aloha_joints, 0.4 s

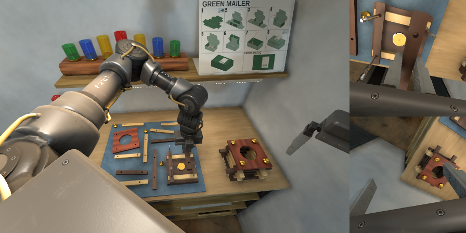R joints 147 19 -126 126 -49 36 -156, 404 -157 468, 0 0 -100, 20 98 0, 110. L joints 93 25 -113 115 -69 -6 34, 445 180 186, -1 0 -100, 59 -80 0, 19. Torso joints 926. Base. Head 32 46. Camera 119 42 763, 59 37 -72, 53 -85 0
[1.624, 0.442, -1.976, 2.004, -1.201, -0.108, 0.597, 0.17, 2.559, 0.339, -2.191, 2.197, -0.847, 0.621, -2.721, 1.00, 0.926, 0.000, 0.000, 0.000, 0.555, 0.800]

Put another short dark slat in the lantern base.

[1.617, 0.375, -1.957, 1.910, -1.202, -0.080, 0.578, 0.10, 2.559, 0.338, -2.190, 2.197, -0.846, 0.622, -2.719, 1.00, 0.926, 0.000, 0.000, 0.000, 0.554, 0.800]
